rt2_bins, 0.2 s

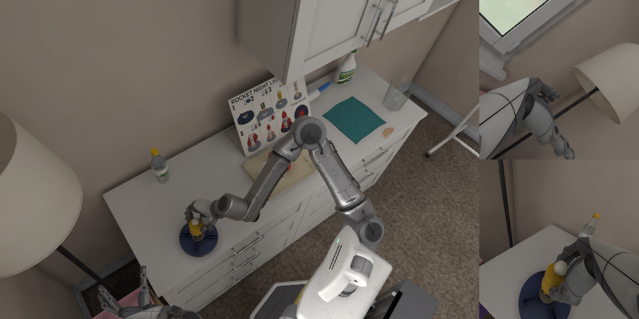R 569 102 145, 2 30 -95, 100 -5 0, 41, tips 14 21 134, 26 79 135, 7 78 135, -11 46 60. L 545 406 320, 94 -35 5, -34 -94 -3, 104, tips 9 10 133, 25 -112 135, 7 -113 135, -11 -113 131. Base. Camera 139 393 1333, 35 -43 -83, -76 -65 2

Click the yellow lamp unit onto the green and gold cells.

0 128 127 127 124 130 128 190 128 128 128 128 128 128 128 128 128 128 128 128 128 128 128 128 128 128 0 128 128 128 128 128 128 128 128 128 128 128 128 128 128 128
